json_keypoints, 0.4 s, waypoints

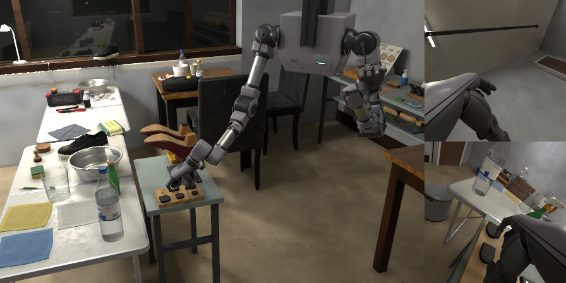R 562 -386 49, 2 -2 -100, 69 -72 3, 30, tips 16 16 108, 24 77 110, 5 44 75, -11 40 66, -27 38 59. L 528 347 614, 90 32 -29, -34 13 -93, 96, tips 15 12 123, 26 -105 124, 5 -106 125, -16 -106 122, -40 -102 103. Base. Camera 1722 569 958, -76 -51 -41, -55 84 -2
{"right": {"points": [559.9, -383.5, 169.1, 544.9, -367.7, 48.4, 579.4, -403.6, 49.7], "thumb": [15.6, 15.6, 108.4], "index": [23.7, 77.4, 109.7], "middle": [5.0, 43.6, 74.6], "ring": [-11.3, 40.1, 65.7], "little": [-27.1, 37.9, 59.0]}, "left": {"points": [419.5, 308.8, 648.2, 507.9, 355.0, 559.8, 547.7, 339.7, 667.7], "thumb": [15.0, 12.0, 123.1], "index": [25.9, -105.4, 124.4], "middle": [5.0, -106.2, 125.3], "ring": [-16.1, -106.3, 121.7], "little": [-39.7, -102.0, 103.2]}, "base": [0.0, 0.0, 0.000]}

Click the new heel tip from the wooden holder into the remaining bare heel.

{"right": {"points": [559.3, -384.6, 145.5, 545.0, -368.3, 24.9, 579.3, -404.1, 26.1], "thumb": [15.3, 15.3, 108.3], "index": [23.6, 77.3, 109.5], "middle": [5.0, 43.0, 73.9], "ring": [-11.3, 40.1, 65.6], "little": [-27.3, 38.0, 58.8]}, "left": {"points": [419.6, 308.7, 648.3, 507.9, 354.9, 559.9, 547.8, 339.6, 667.7]}, "base": [-0.2, 0.1, 0.000]}
